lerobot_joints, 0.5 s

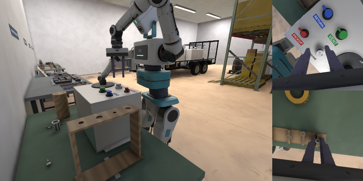R joints 77 72 -122 92 -98 47 14, 360 -461 22, -1 -1 -100, 19 -98 1, 15. L joints 146 20 -125 117 -44 65 -41, 342 80 389, 0 0 -100, 95 -33 0, 47. Torso joints 400. Base. Camera 576 847 522, -40 -87 -28, -91 42 -2
{"right_j1.pos": 77.2, "right_j2.pos": 71.9, "right_j3.pos": -121.8, "right_j4.pos": 92.2, "right_j5.pos": -97.9, "right_j6.pos": 46.8, "right_j7.pos": 13.6, "right_grip.pos": 12, "left_j1.pos": 145.7, "left_j2.pos": 20.3, "left_j3.pos": -125.2, "left_j4.pos": 116.5, "left_j5.pos": -43.8, "left_j6.pos": 64.6, "left_j7.pos": -40.7, "left_grip.pos": 36, "t1.pos": 400.1, "forward.pos": 0.0, "left.pos": 0.0, "turn_left.pos": 0.0}

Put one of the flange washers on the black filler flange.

{"right_j1.pos": 80.7, "right_j2.pos": 75.5, "right_j3.pos": -120.1, "right_j4.pos": 96.7, "right_j5.pos": -98.5, "right_j6.pos": 52.1, "right_j7.pos": 14.2, "right_grip.pos": 8, "left_j1.pos": 145.7, "left_j2.pos": 20.3, "left_j3.pos": -125.2, "left_j4.pos": 116.5, "left_j5.pos": -43.9, "left_j6.pos": 64.6, "left_j7.pos": -40.7, "left_grip.pos": 36, "t1.pos": 400.2, "forward.pos": 0.0, "left.pos": 0.0, "turn_left.pos": 0.0}
